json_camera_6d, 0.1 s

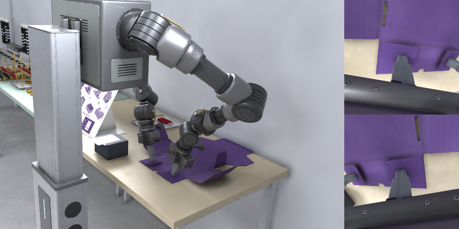R 9 239 1459, -27 79 55, 57 59 -57, 0. L -87 195 1570, 16 99 6, 61 -5 -79, 0. Base. Camera 716, 6 -94 -32
{"right": {"position": [0.009, 0.239, 1.459], "rotation": [0.774, -0.162, 0.613, 0.575, 0.585, -0.572], "gripper": 0.000}, "left": {"position": [-0.087, 0.195, 1.570], "rotation": [0.773, -0.165, 0.613, 0.614, -0.051, -0.788], "gripper": 0.000}, "base": [0.000, 0.000, 0.000]}

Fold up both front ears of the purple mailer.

{"right": {"position": [0.011, 0.231, 1.453], "rotation": [0.774, -0.159, 0.613, 0.587, 0.543, -0.600], "gripper": 0.000}, "left": {"position": [-0.089, 0.185, 1.568], "rotation": [0.773, -0.159, 0.615, 0.623, 0.001, -0.782], "gripper": 0.000}, "base": [0.000, 0.000, 0.000]}
